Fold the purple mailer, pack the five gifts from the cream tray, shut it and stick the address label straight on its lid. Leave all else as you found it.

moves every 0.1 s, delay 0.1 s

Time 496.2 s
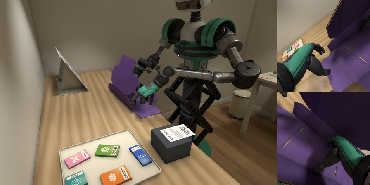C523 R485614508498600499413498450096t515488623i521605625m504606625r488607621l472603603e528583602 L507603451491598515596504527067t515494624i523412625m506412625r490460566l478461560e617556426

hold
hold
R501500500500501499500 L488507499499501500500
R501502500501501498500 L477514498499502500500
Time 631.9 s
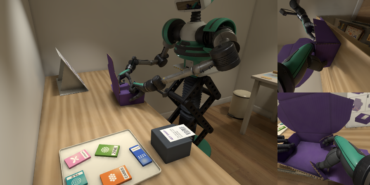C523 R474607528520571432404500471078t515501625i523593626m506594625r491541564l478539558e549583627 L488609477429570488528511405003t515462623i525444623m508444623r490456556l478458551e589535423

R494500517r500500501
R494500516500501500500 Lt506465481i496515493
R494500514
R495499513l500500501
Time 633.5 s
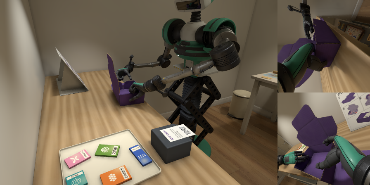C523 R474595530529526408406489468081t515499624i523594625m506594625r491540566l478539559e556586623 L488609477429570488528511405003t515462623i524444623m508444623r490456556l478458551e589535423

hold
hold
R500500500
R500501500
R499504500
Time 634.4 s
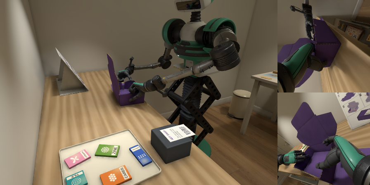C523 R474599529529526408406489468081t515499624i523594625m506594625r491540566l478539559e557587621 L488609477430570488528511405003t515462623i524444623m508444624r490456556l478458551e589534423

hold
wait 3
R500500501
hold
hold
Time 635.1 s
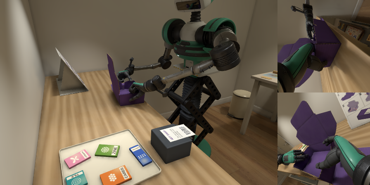C523 R474598530529526408406489468081t515499624i523594625m506594625r491540566l478539559e557587621 L488609477429570488528511405003t515462623i524444623m508444624r490456556l478458551e589534423

hold
Rt500504500i500494500m500495500
R500501500499500500500
R500502500499500501500t500504500i500494500m500495500
R500502500t500504500i500496500m500495500
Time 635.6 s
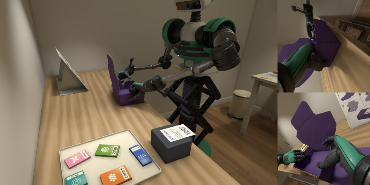C523 R474599530528525408406488468072t515503625i523589625m506590625r491540566l478539559e558588620 L488609477429570488528511405003t515462623i524444623m508444624r490456556l478458551e589534423

R500502500500500501500t500504500
R500502500t499504500
R499502499i500497500
R499503499500500501500t499511500i500494500m500494499r499500498l501500499
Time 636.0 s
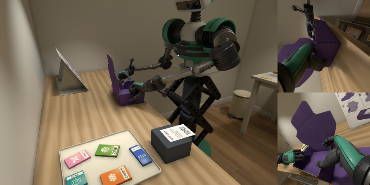C523 R474599530528526408406487468064t517506625i523585625m506586625r491540566l478539559e558588620 L488609477429570488528511405003t515462623i524444623m508444624r490456556l478458551e589534423

Rt499519499i500491500m500490499r499500497l501500497
Rm500492499
R500501500t498507499i500499500m500498500r500500497
Rt498497500i500503500m500503500r500500497l501500498
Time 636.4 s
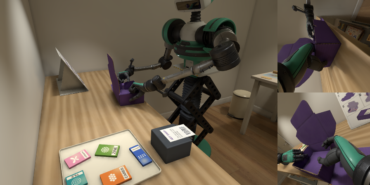C523 R474600530528526408406486468041t518522624i523577625m506578624r490540562l479540556e558588620 L488609477429570488528511405003t515462623i524444623m508444624r490456556l478458551e589534423

Rt497492500i500505500m500504500l501501498
Rt497492500i500504500m500504500r500501497l500500498 L500504499t505466481i496516492
Rt497492500i500503500r500501499l500501499 L500506499
Rr500501500l500500501 L501508499
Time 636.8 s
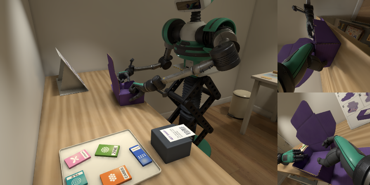C523 R474599530528526408406487468052t518516624i523583625m506583624r490541560l479540554e558588620 L488609477429569488528511405003t515462622i525445623m508444623r490456556l478458551e589535423

Rt497491500i500502500m500502501r500499504l500499503 L501510499
Rt496490500i500502500m500502501r500499504l500499503
Rt496490500 L501510499t506465480i496513494
Rt495491500m500501500r500500502l500500502
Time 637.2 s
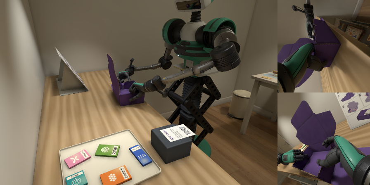C523 R474599530528526408406487468060t518510625i523585625m507585625r490540563l478539557e558588620 L488609477429569488528511405003t515462622i525445623m508444623r490456556l478458551e589535423

Rt494492499r500500502
Rr500500502l500500502
Rt494495499l501500501
Rt493496499l501500501
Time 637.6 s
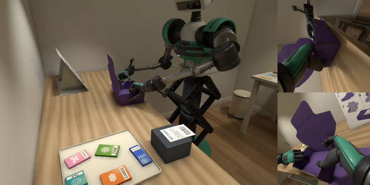C523 R474599530528526408406487468064t517506624i523585625m507586625r490540566l478539559e558588620 L488609477429570488528511405003t515462622i524444623m508444623r490456556l478458551e589535423

hold
Rt493497499 L500509499
R500503499t493498499 L500505499
R500504499t492498499 L500502499
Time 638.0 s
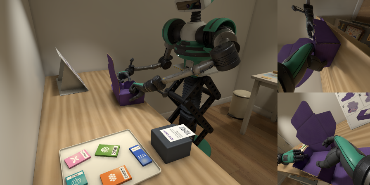C523 R474599530528526408406487468064t517506624i523585625m507586625r490540566l479539559e558588620 L488609477429570488528511405003t515462622i524444623m508444624r490456556l478458551e589535423

Rt492498499
Rt492499499 L500502500
Rt491499499
hold
Rt495503500i500496500m500497500
R501504500t498506500i500494500m500495500
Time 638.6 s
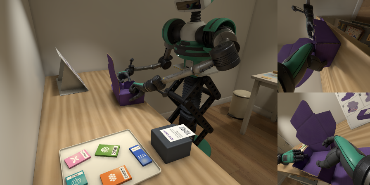C523 R474599530528526408406487468063t516507624i523585625m507585625r490540566l479539559e558588620 L488609477429570488528511405003t515462622i524444623m508444624r490456556l478458551e589534423

R501505500m500495500
Rt498501500i500499500m500499500
R500504500t498517497i500491499m499491498r500500499l500500499
Rt499531493i499485498m499484496r500500497l500500497
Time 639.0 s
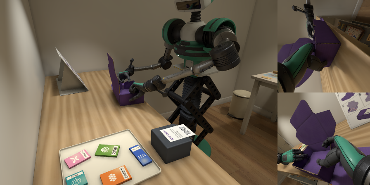C523 R474600530528526408406487468052t519513624i523580625m507582625r490540566l479539559e558588620 L488609477429570488528511405003t515462622i524444623m508444624r490456556l478458551e589534423

R500504499t499530493i499485498m499484497
Rt498510498i500496500m499494499r500500497 L500504499
Rt498492503i500504501m500503501r500500497l501501498 L500506499
Rt498484505i501508502m500506502l501501498 L500508499
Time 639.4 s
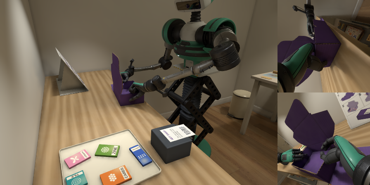C523 R474601530528526408406486468011t518541619i523566624m506568623r490540562l479539557e558588619 L488609477429570488528511405003t515462622i524444623m508444624r490456556l478458551e589535423

R501502500t498484504i500507501m500506502r500500497l501501498 L500510499
Rt497485502i501506500m500505501r500500497l500500498
Rt497487502i500504500m500504501r500501498l500500498 L501510499
Rt496489501i500503500l500500499
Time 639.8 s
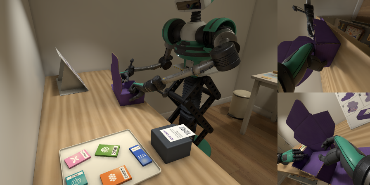C523 R474600530528526408406486468033t519527623i523575625m506576625r490540559l479540553e558588620 L488609478429569488528511405003t514462622i524444623m508444624r490456556l478458551e589535423

Rt496490501m500502500r500501501l500500501
Ri500502500m500502500r500501502l500500502
Rt496492500r500500503l500499503
Rr500500503
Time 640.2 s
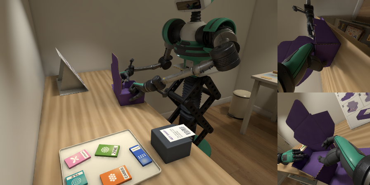C523 R474600530528526408406487468040t519523624i523577625m507578625r490541560l478540554e558588620 L488609478429570488528511405003t514462622i524444623m508443624r490456556l478458551e589535423

Rt496494500l501499502 L500509499
Rr499500502 L500506499
Rl500500502 L500505499498500499500
R500503499499500500500r500500502 L500504500495500498500
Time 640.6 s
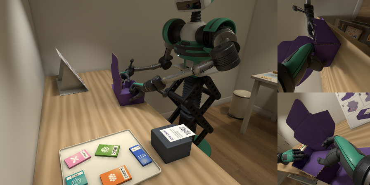C523 R474601530528526408406487468046t518517624i523578625m507578625r490541563l479539557e558588620 L488609478430570487527510404003t514462622i524444623m508443624r490456556l478458551e589534423

L500504500494500498500
L500504500493500498500
Ri500501500 L500504500493500497500
L500503500493500497500
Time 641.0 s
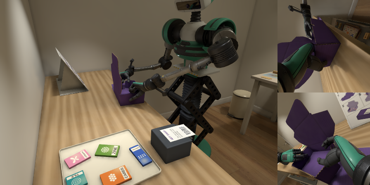C523 R474601530528526408406487468046t518517624i523578625m507578625r490541564l478539558e558588620 L488609478431570482527502404003t515462622i524444623m508444623r490457556l478458551e584529424

L500504499493499497500
L500505499494499498500
L500506498m497515492
L500508498498500499500
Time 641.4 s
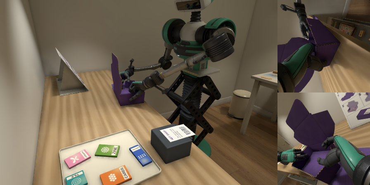C523 R474601530528526408406486468046t518517624i523579625m507578625r490541564l478539558e558588620 L488609478433570476528493404003t515462623i524444623m508445623r490457556l478458551e581525425

hold
hold
hold
Lt504464480m496514493
hold
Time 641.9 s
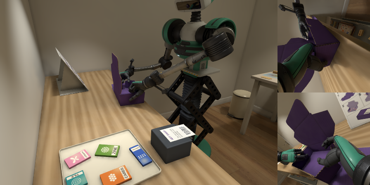C523 R474601530528526408406486468047t518517624i523579625m507578625r490541564l478539558e558588619 L488609478433570475527493404003t516462623i524444623m509445623r490457556l478458551e581525425

L500508498
hold
Lt502480492i498507497m502508496
Lt501500500i500501500m501500500
Lt500501500i500499500m501499500
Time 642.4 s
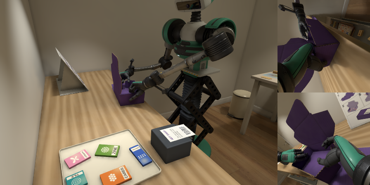C523 R474601530528526408406486468047t518517624i523579625m507578625r490541564l478539558e558588619 L488610478433570475527492404004t514463623i523443623m503445623r490456555l478458551e581525425

Lt501501499i501498500m500498500
L499507497
L500507497
L500507497t501504502i500497502m502497502r500503512l501503509
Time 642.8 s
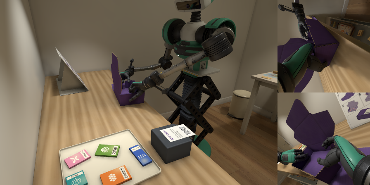C523 R474601530528526408406486468047t518517624i523579625m507578625r490541564l478539558e558588619 L488610478433570475527492404009t514466622i524441623m503443623r490456555l478458551e580525425

Lt501499500i500497501m503497501r500503511l501503508
Lt502490498i499502500m502502500r500502508l501501505
Lt500500501i500500501m502498501r501500504l501500502
Li500499501r501500504
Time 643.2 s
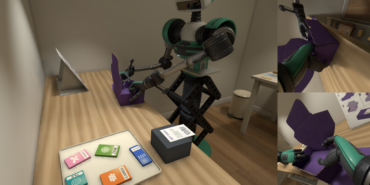C523 R474601530528526408406486468047t516517624i523579625m507579625r490541564l478539558e558588619 L488609478433570475527492404008t515464623i523440624m506442624r490459560l478461558e581525425

Lt500505502
Lt500502500r500500506
Lr500500507
L498507497r500500508
L498505497r500500508
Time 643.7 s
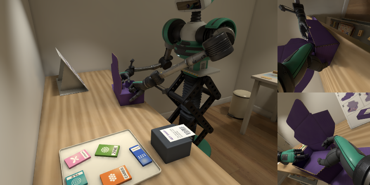C523 R474601530528526408406486468047t516517624i523579625m507579625r490541564l478539558e558588619 L488609478433570475527492404015t515468624i524438626m507439625r490460560l479461559e581525425

L498503497499499498500r500500509
L498501498497499498500r500499510
L497501499495500498500r500499510
L498503500494500498500
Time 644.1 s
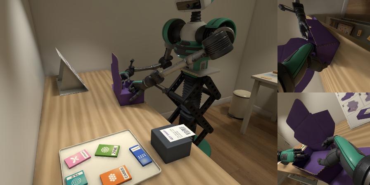C523 R474601530528526408406486468047t516516624i523579625m507578625r490541564l478539558e558588619 L488608478434570473527489404015t515468624i524438626m507439625r490460569l479461559e579522426

L499505499495500498500r500499506
L500508499497500498500
L499510498r500499505
L499509497r500500501
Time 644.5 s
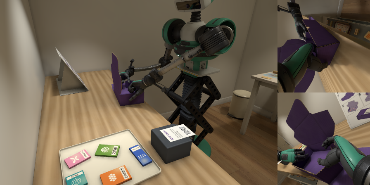C523 R474601530528526408406486468048t516516624i523579625m507578625r490541564l478539558e558588619 L488610478435570470527484405015t515468624i524438626m507439625r490459573l479461559e576520428

L500508497r499500500
Lr500501499
Lt500499500r500501498
Lr500501498
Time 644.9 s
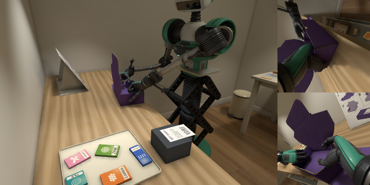C523 R474601530528526408406486468048t516516624i523579625m507579625r490541564l478539558e558588619 L488611478436570469527483405015t515469624i524438626m507439625r490458572l479461559e575521428

Lr500501498
Lr500501498
Lt501498500r501501497
L501500497r501502497
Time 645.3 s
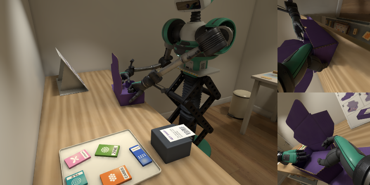C523 R474601530528526408406486468048t516516624i523579625m507579625r490541564l478539558e558588619 L488612478436570469527483405015t515469625i524438626m507439625r490458569l479461559e575521428

L501495497r501502497
L500492497501500501500r501502497
L500491498503500501500r500502496
L500493498507501502500t499498500r500502496
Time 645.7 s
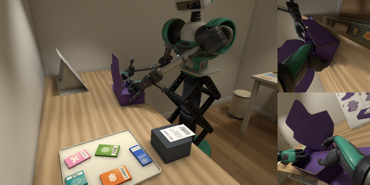C523 R474601530528526408406486468048t516516624i523579625m507579625r490541564l478539558e558588619 L488609478435570470527485405014t516468625i524438626m507439625r491460566l479461559e577519427

L501496498512503504500
L501499498514503504500t499499500r500500501
L501500498514503504500
L501502498511503503500
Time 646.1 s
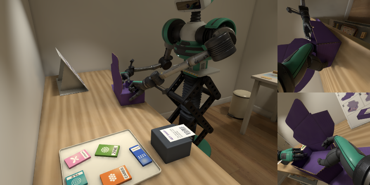C523 R474601530528526408406486468048t516516624i523579625m507579625r490541564l478539558e558588619 L488608477431571486523504403014t515468625i524438626m507439625r490461565l479461559e585527423

R500501500 L501504499506502502500t500500499r500499501
L500505500
L499506501t500501500
L500507500
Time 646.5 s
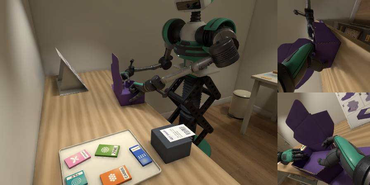C523 R474601530528526408406486468048t516516624i523579625m507579625r490541564l478539558e558588619 L488609477429570491521510403014t515468624i524438626m507439625r490460565l479461559e587531423

L500509500
L500510500r499500502
L501510500
hold
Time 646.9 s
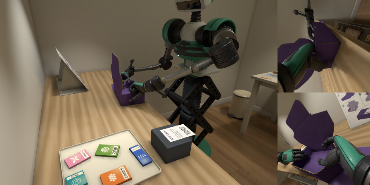C523 R474601530528526408406486468048t515516624i523579625m507579625r490541564l478539558e558588619 L488609478428569492521510403015t515469625i524438626m507439625r490460564l479461559e587532423

Lt501499500r500500503
hold
Lr500500504
Lt500498499
R499499500t500498500i500501500m499502500 L501509500t500499500i500505500m500505500r500500502
R499496500t500492501i500507501m499507501r500499501l501500501 L501507500
R499493500t500485501i500514501m499514501 L501505500i500506500m500505500
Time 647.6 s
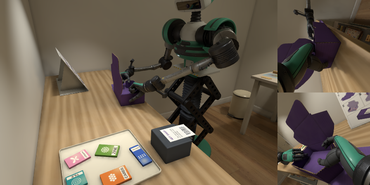C523 R474600530528526408406486468050t515515624i523579625m507580625r490541565l478539558e558588619 L488609478429570492521510403013t515468625i524440626m507441625r490459564l479461559e587532423

R499492500t500485500i500514500m500514500r500500501 L501504500i500506500m500505500
R499492503 L501502500i500506500m500505500
R499494506 L501501500t501491497i499504498m499503498r500500501
R498496510 L502501500500501500500t503475491i497511495m498510494r500500499l500499498
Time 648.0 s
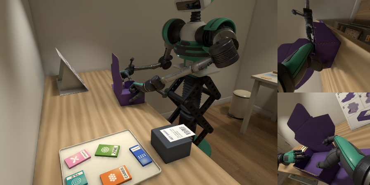C523 R474597531528526408406486468080t515500624i523594625m506595625r490540566l479539559e558587621 L488609478429570492521510403008t515469625i524446626m507446626r490460565l479461559e587531423

R498498514 L502501500t505462482i496517491m498516490r500500497l501500497
R498500516501500500500 L502500501500501500500t505460478i495520489m499518488r500500497l501500497
R498502517502501500500 L503500501t504463481i494519491m499518490r500500497l501500497
R498504516505501499500 L503501501500501500500t504462480m498518490r500500497
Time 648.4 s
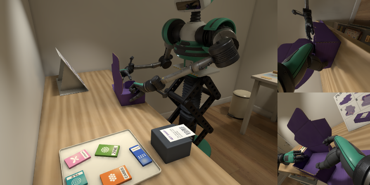C523 R473597538527527408406487468081t515499624i523595625m506595625r490540566l479539559e559586624 L489609478429570493520510403003t515465624i526447625m506447625r490460562l479461556e588531423

R499505514508502499500 L502501500t504463481i493519491l500500498
R500507511512503499500 L501502500t503470487i495516493m499514492r500499497l500500498
R501511508515504499500 L501503500t503472488l500499498
R501511506516504499500e492481526 L500504500t504467485i494517492m499516491r500499497l500499498
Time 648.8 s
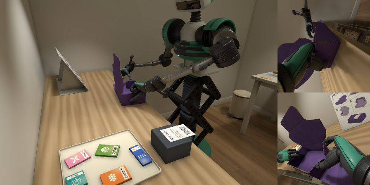C523 R473600543525539411405493470081t515499624i523595625m506595625r490540566l479539559e558581632 L490609478429570493519510402003t514465624i524447625m503447625r490459559l479461554e588531423

R501511506517504499500e490480524 L499504499t506463481i495519490m503518489r500499498l500499498
R501509504514503499500e492485516 L500505499t507460478i494521489m502519488
R500505502507502500500 Lr500499499l500499499
Lr500499499
